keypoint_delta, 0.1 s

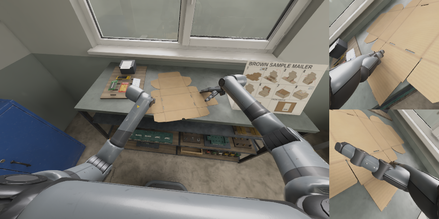R 335 579 535, 9 99 -13, -51 16 85, 96, tips 125 10 37, 33 143 96, 6 155 99, -22 144 97. L -120 579 457, -2 99 -16, -11 -16 -98, 30, tips 58 -103 74, 33 -143 96, 6 -156 98, -22 -144 97. Base. Head 5 52. Camera 1444, 0 79 62, 100 0 0

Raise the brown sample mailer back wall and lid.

R498502471494499493502502498t500500500i500500500m500494507r500500500 L497501492496501503500500493t500500500i500501501m500503504r500501500 B500500500
